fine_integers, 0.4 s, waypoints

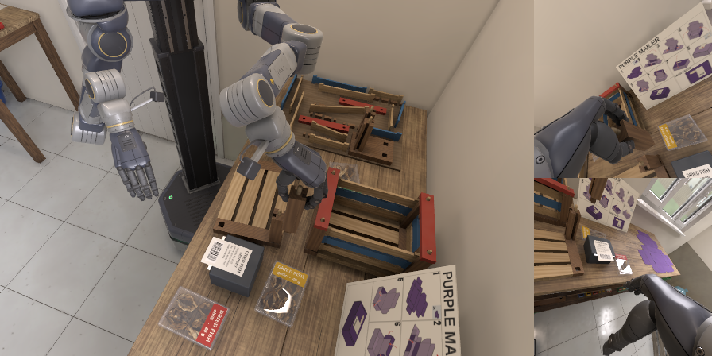R 357 -237 193, 0 0 -100, 100 0 0, 96, tips 15 -12 123, 21 106 124, 4 106 125, -13 107 122, -28 104 102. L 655 24 325, -1 0 -100, -63 -77 1, 28, tips 15 -23 124, 23 -67 125, 7 -66 126, -10 -42 56, -22 -41 51. Base. Camera 918 -219 826, -53 33 -78, 46 89 6
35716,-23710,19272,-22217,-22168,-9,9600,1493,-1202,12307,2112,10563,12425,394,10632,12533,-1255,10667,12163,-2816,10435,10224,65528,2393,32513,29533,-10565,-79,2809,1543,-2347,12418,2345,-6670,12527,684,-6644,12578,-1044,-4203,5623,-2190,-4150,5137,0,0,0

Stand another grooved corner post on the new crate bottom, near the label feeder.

35722,-23587,19323,-22229,-22179,1,9600,1492,-1201,12307,2112,10562,12425,393,10631,12533,-1256,10666,12164,-2816,10434,10224,65688,2321,31363,29566,-10506,-76,1311,1807,-5172,11434,2171,-5289,12123,584,-5062,11953,-1065,-4228,5596,-2122,-4068,5199,-1,-3,-3
